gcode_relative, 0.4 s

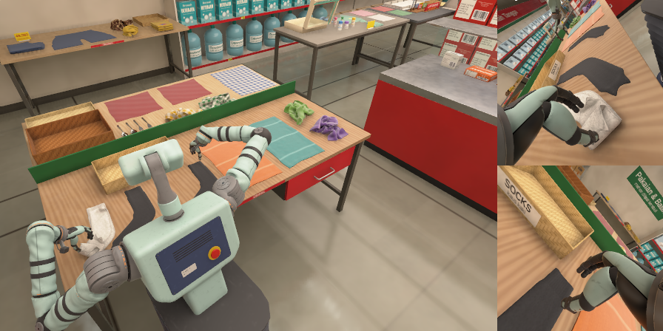R 602 -370 847, 0 0 -100, 100 0 0, 50, tips 13 8 105, 17 71 105, 4 71 106. L 435 261 822, 1 -2 -100, -48 88 -2, 47, tips 13 -9 105, 18 -69 105, 3 -70 105. Base. Camera -524 226 1814, 59 -50 -64, -65 -76 0

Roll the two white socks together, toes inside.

T1 G91 G1 X0.0 Y0.0 Z0.0 A0.0 B0.0 C0.0 S50.4
T2 G91 G1 X0.3 Y2.7 Z-20.8 A-6.4 B-3.3 C0.2 S48.2
